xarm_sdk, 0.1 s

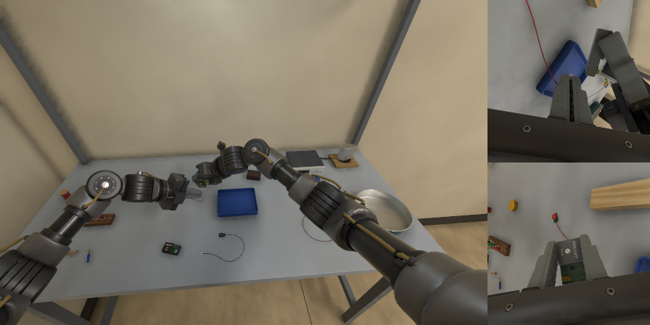R 705 59 101, 42 60 -67, 35 -80 -49, 29. L 639 67 89, 35 -70 -63, 34 -53 78, 2. Camera 134 -14 646, 75 -12 -65, -16 -99 0
right.set_servo_cartesian([705.3, 59.1, 101.1, -144.0, -33.5, 2.2])
right.set_gripper_position(222)
left.set_servo_cartesian([639.4, 67.2, 89.4, 129.0, 3.1, 29.1])
left.set_gripper_position(14)

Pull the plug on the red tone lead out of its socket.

right.set_servo_cartesian([690.3, 23.0, 97.3, -152.7, -37.4, 5.2])
right.set_gripper_position(3)
left.set_servo_cartesian([629.8, 87.2, 74.0, 133.9, -1.3, 28.1])
left.set_gripper_position(1)
